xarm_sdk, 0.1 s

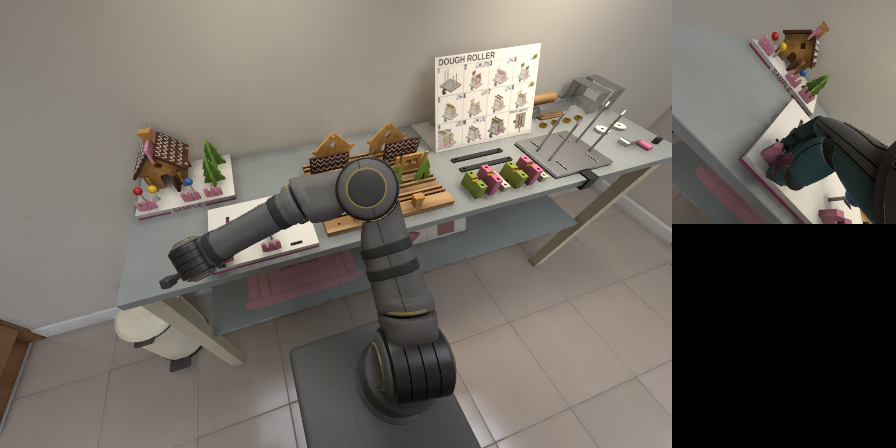R 424 300 893, 5 -4 -100, 100 2 5, 16, tips 12 25 104, 18 54 106, 4 53 105. Base. Head -18 52. Camera 11 136 1472, 59 -19 -79, -31 -95 0
arm.set_servo_cartesian([424.3, 299.6, 893.4, 177.1, 2.1, 90.9])
arm.set_gripper_position(174)
arm.move_thumb(12.4, 24.6, 104.3)
arm.move_index(18.0, 54.1, 105.6)
arm.move_middle(3.7, 53.4, 105.2)
base.move(0.0, 0.0, 0.0)
head.move(-18.0, 52.0)

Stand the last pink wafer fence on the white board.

arm.set_servo_cartesian([424.7, 299.2, 897.4, 177.1, 2.1, 90.9])
arm.set_gripper_position(181)
arm.move_thumb(12.6, 23.9, 104.4)
arm.move_index(18.0, 54.5, 105.6)
arm.move_middle(3.7, 53.6, 105.2)
base.move(0.1, 0.1, 0.0)
